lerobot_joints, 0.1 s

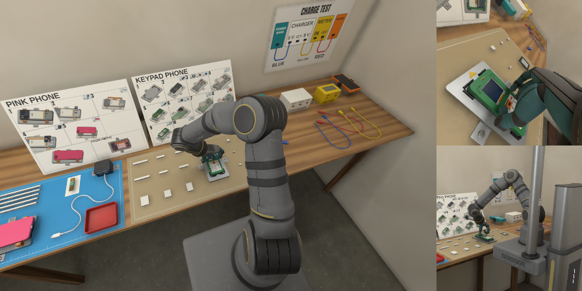R joints 17 42 39 109 114 -72 -31, 448 5 28, 0 0 -100, 2 -100 0, 20, tips 13 16 91, 14 62 91, 6 36 62. Torso joints 528. Base. Camera 11 134 692, 59 -21 -78, -33 -94 0
{"j1.pos": 17.0, "j2.pos": 41.8, "j3.pos": 39.2, "j4.pos": 108.8, "j5.pos": 114.4, "j6.pos": -72.3, "j7.pos": -31.4, "grip.pos": 25, "thumb_x.pos": 12.9, "thumb_y.pos": 16.1, "thumb_z.pos": 90.6, "index_x.pos": 13.6, "index_y.pos": 62.0, "index_z.pos": 91.4, "middle_x.pos": 5.6, "middle_y.pos": 36.1, "middle_z.pos": 61.8, "t1.pos": 528.1, "forward.pos": 0.0, "left.pos": 0.0, "turn_left.pos": 0.0}

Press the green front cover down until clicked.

{"j1.pos": 16.6, "j2.pos": 42.5, "j3.pos": 38.8, "j4.pos": 108.8, "j5.pos": 113.9, "j6.pos": -71.9, "j7.pos": -30.7, "grip.pos": 23, "thumb_x.pos": 13.9, "thumb_y.pos": 16.8, "thumb_z.pos": 90.1, "index_x.pos": 14.0, "index_y.pos": 59.9, "index_z.pos": 90.8, "middle_x.pos": 5.7, "middle_y.pos": 36.1, "middle_z.pos": 61.8, "t1.pos": 528.1, "forward.pos": 0.0, "left.pos": 0.0, "turn_left.pos": 0.0}
